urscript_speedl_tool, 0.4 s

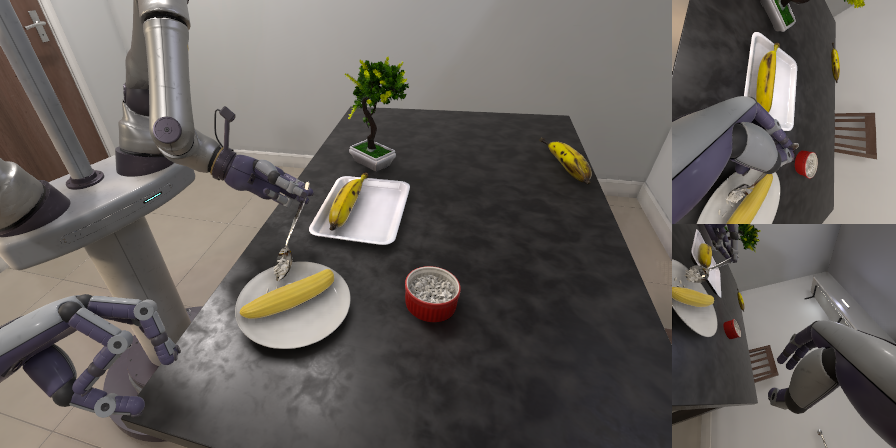R -210 338 221, 80 58 -17, 53 -54 65, 41, tips 16 23 136, 25 80 138, 5 80 138, -11 31 88. L -86 382 621, 77 9 -63, -41 -68 -60, 0, tips 16 -45 136, 23 -57 138, 5 -58 137, -11 -28 70. Camera 523, -4 59 80, 100 6 0

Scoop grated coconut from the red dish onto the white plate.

speedl(in_tool([0.000, 0.000, 0.000, 0.00, 0.00, 0.00]), a=5) # right
rq_move(158) # right
set_thumb([0.000, 0.000, 0.000]) # right
set_index([0.000, 0.000, 0.000]) # right
set_middle([0.000, 0.000, 0.000]) # right
set_ring([0.000, 0.000, 0.000]) # right
speedl(in_tool([-0.008, 0.102, 0.017, -0.13, -0.13, 0.70]), a=5) # left
rq_move(255) # left
set_thumb([0.000, 0.000, 0.000]) # left
set_index([0.000, 0.000, 0.000]) # left
set_middle([0.000, 0.000, 0.000]) # left
set_ring([0.000, 0.000, 0.000]) # left
